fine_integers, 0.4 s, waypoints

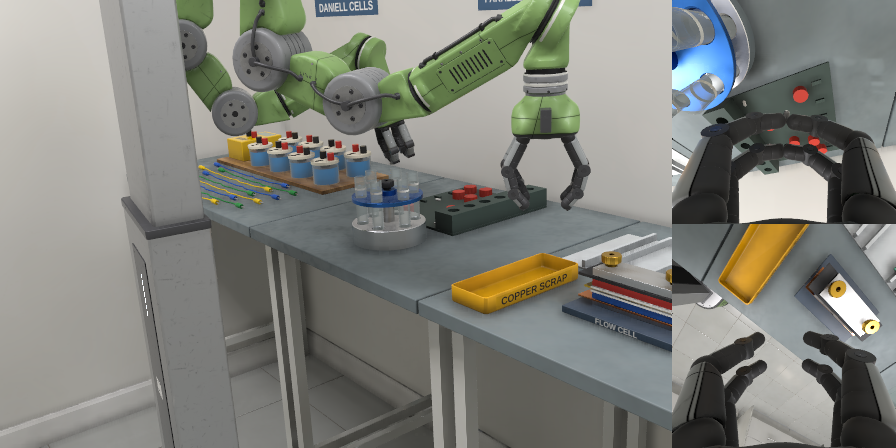R 338 -527 205, 0 0 -100, 79 -61 0, 42, tips 19 -28 146, 18 29 146, -18 29 147, -18 -29 147. L 442 109 138, 26 -5 -96, 20 98 1, 0, tips 18 10 130, 18 -6 131, -18 -6 130, -18 6 130. Base. Camera -345 -1391 508, 36 89 -29, 91 -40 -8
33780,-52730,20537,-28142,-13893,47,4192,1890,-2843,14617,1842,2950,14641,-1842,2939,14679,-1842,-2931,14656,44173,10893,13822,2958,28598,-314,31,1798,1001,13018,1842,-630,13144,-1842,-606,12993,-1842,609,12980,0,0,0

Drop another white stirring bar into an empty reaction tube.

33802,-52716,20541,-28144,-13894,46,4218,1891,-2774,14612,1842,2952,14660,-1842,2973,14701,-1842,-2901,14650,37555,6004,15918,2986,28670,-376,30,1801,703,12868,1842,66,12751,-1842,-128,12707,-1842,131,12695,14,-16,1
